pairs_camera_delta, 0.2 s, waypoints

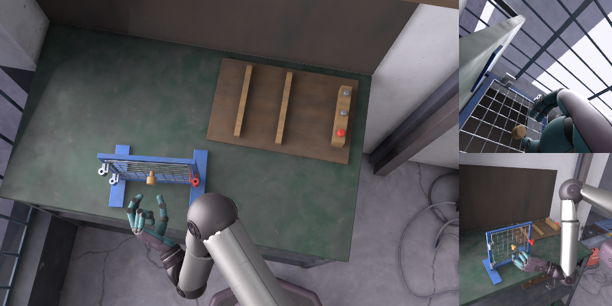R -204 119 1344, 2 -99 16, -99 -5 -16, 34, tips 15 22 124, 24 71 126, 6 71 126, -10 40 66, -21 40 59. Base. Camera 2282, 0 -25 -97

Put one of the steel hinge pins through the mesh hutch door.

position x=-1 y=+5 z=-1 rotation rx=+0.1 ry=+0.0 rz=+0.1 thumb thumb_x=+0 thumb_y=-1 thumb_z=+0 index index_x=+0 index_y=+1 index_z=+0 middle middle_x=+0 middle_y=+0 middle_z=+0 ring ring_x=+0 ring_y=+0 ring_z=+0 little little_x=+0 little_y=-1 little_z=+1 | base forward=+0 left=+0 turn_left=+0.0
